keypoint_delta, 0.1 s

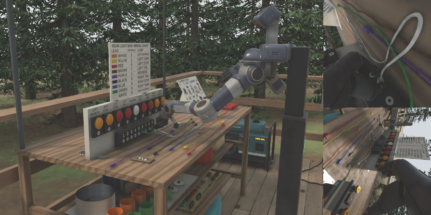R 463 267 2250, -63 71 32, -46 0 -89, 96, tips 15 -12 123, 21 106 124, 4 106 125, -13 107 122, -28 104 102. L -47 511 1842, -78 59 22, -45 -26 -85, 0, tips 17 -37 123, 17 -58 124, 6 -45 63, -10 -43 56, -22 -41 51. Base. Camera 556, 0 20 98, 100 0 0

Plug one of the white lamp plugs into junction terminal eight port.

R500500500t500500500i500500500r500500500 L497500501502501504498498496t502474488i504527487m500501501r500500500l500500500 B500500500
